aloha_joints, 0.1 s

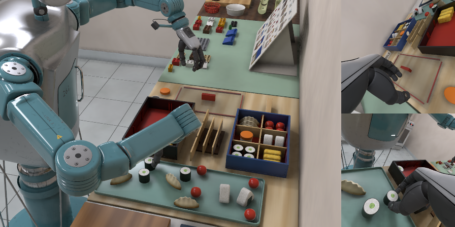R joints 80 47 -71 95 113 -87 -63, 435 -189 836, -20 -8 -98, -37 93 0, 13, tips 15 28 124, 15 68 125, 7 43 70. L joints 97 68 -81 112 87 -57 5, 529 259 911, 0 0 -100, -77 64 0, 40, tips 15 -20 124, 21 -74 125, 4 -74 125. Torso joints 202. Base. Camera 550 -1079 1590, -6 83 -55, 100 6 -1
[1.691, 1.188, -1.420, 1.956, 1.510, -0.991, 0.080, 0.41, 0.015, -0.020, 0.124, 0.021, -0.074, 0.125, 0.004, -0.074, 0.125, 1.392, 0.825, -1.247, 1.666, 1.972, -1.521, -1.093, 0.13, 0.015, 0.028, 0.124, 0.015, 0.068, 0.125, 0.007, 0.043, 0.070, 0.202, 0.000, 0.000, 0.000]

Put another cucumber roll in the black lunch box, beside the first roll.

[1.691, 1.188, -1.420, 1.956, 1.510, -0.991, 0.080, 0.41, 0.015, -0.019, 0.124, 0.021, -0.074, 0.125, 0.004, -0.074, 0.125, 1.398, 0.828, -1.243, 1.674, 1.975, -1.523, -1.086, 0.00, 0.015, 0.031, 0.123, 0.015, 0.066, 0.124, 0.007, 0.044, 0.069, 0.203, 0.000, 0.000, 0.000]
